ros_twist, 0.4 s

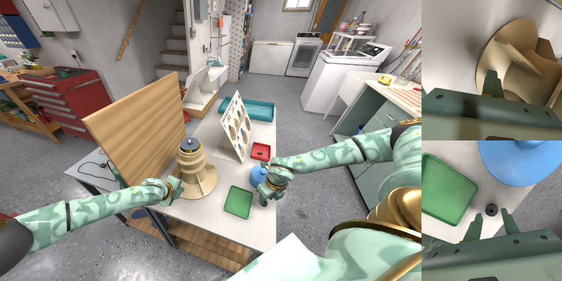R 277 -383 864, 0 0 -100, -3 -100 0, 42. L 492 -69 851, 32 -49 -81, 45 -67 59, 0. Base. Head -26 41. Camera 119 -38 1454, 68 -34 -65, -44 -90 0

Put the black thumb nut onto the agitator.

right_twist: {linear: {x: -0.001, y: 0.000, z: -0.038}, angular: {x: 0.00, y: 0.00, z: 0.00}}
right_gripper: {position: 0.042}
left_twist: {linear: {x: 0.000, y: 0.000, z: 0.000}, angular: {x: 0.00, y: 0.00, z: 0.00}}
left_gripper: {position: 0.001}
cmd_vel: {linear: {x: 0.000, y: 0.000}, angular: {z: 0.000}}
head: {pan: 0.00, tilt: 0.00}
